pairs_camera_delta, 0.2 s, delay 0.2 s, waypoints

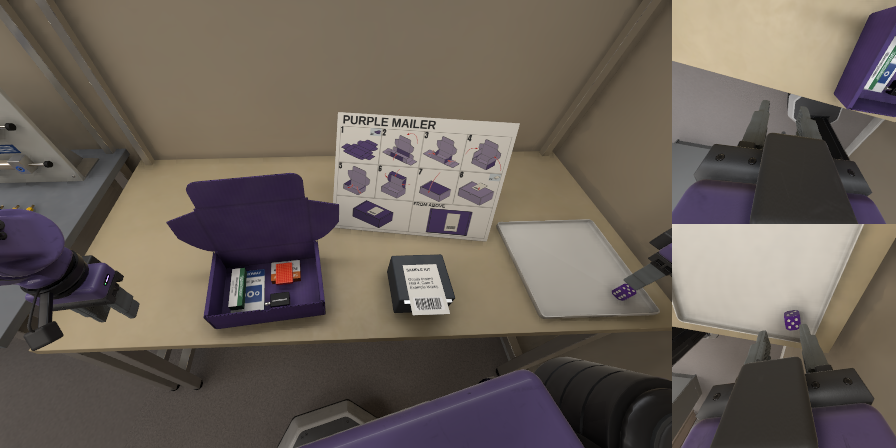R 654 113 612, -1 62 79, 91 -33 27, 44. L -392 155 514, 0 61 79, 99 -11 8, 40. Base. Head -16 52. Camera 643, 0 -62 -79

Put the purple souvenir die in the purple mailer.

R: position x=+14 y=+2 z=-1 rotation rx=+0.1 ry=+0.3 rz=-0.6 | L: position x=+0 y=-1 z=+0 rotation rx=+0.7 ry=-0.3 rz=+0.2 | base forward=+0 left=+0 turn_left=+0.0 | head pan=+0.2 tilt=-0.1
